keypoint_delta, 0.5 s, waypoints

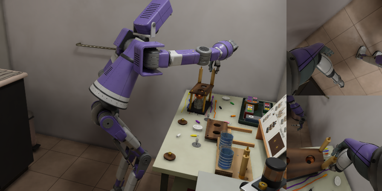R 525 497 1796, 0 100 0, -47 0 88, 33, tips 15 23 125, 24 70 126, 6 71 126, -10 40 66. L -199 1027 1923, -25 59 -76, -7 -80 -60, 96, tips 15 12 123, 21 -106 124, 4 -106 125, -13 -107 122. Base. Camera 1512, 2 37 93, 100 -5 0

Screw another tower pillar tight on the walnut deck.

R500500500494500509506501488t500506500i500494500m500494500r500500499 L500500500 B500500500
